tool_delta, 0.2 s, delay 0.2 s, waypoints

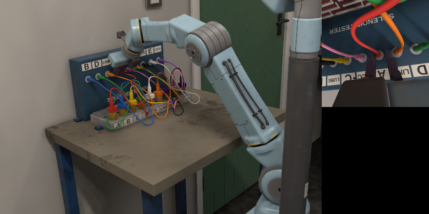R -161 345 1354, -45 77 46, -71 0 -70, 21. Camera 504, -2 34 94, 100 5 0

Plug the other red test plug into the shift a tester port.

R499500488500501500500
